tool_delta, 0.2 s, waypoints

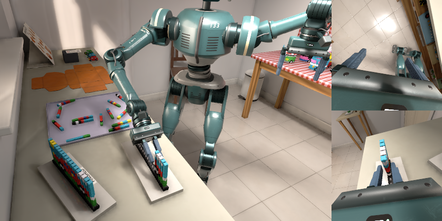R -10 533 571, 40 49 -78, -89 -1 -46, 24. L 472 266 729, 0 100 0, -95 0 30, 110. Base. Camera 628, 2 51 86, 100 -4 0

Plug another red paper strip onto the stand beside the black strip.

R496511457500500500500 B500500500
